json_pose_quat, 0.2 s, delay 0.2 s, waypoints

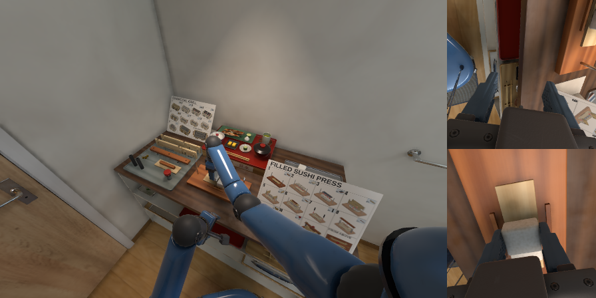R 664 -47 910, 0 1 -100, 83 -56 -1, 49. L 373 -5 951, 36 -28 -89, 65 -61 46, 65. Base. Head -9 41. Camera 122 -13 1569, 74 -12 -66, -15 -99 0
{"right": {"position": [0.664, -0.047, 0.910], "rotation": [0.004, -0.883, -0.470, -0.002], "gripper": 0.049}, "left": {"position": [0.373, -0.005, 0.951], "rotation": [0.207, 0.890, 0.390, 0.113], "gripper": 0.065}, "base": [0.000, 0.000, 0.000], "head": [-0.155, 0.711]}

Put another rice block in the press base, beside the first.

{"right": {"position": [0.664, -0.047, 0.898], "gripper": 0.048}, "left": {"position": [0.372, -0.005, 0.952], "rotation": [0.206, 0.889, 0.393, 0.115]}}
